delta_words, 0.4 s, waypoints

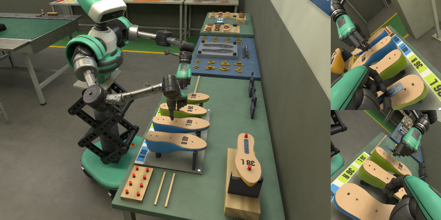R 23 626 901, 2 100 1, 27 -1 96, 58, tips 15 10 124, 24 83 125, 6 83 125, -10 40 66, -21 39 60. L 62 644 1143, 0 100 0, 20 0 98, 4, tips 18 -33 107, 18 -59 108, 6 -45 63, -10 -42 56, -22 -42 51. Base. Camera 802, -2 56 83, 100 3 0

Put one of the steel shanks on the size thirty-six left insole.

R right 0t500499500i500500500m500500500r500500500l501500500 L left 4 down 12 near 6 cw 2 close 4t501490495i502508495m500501501r499501501l501500501 B500500500
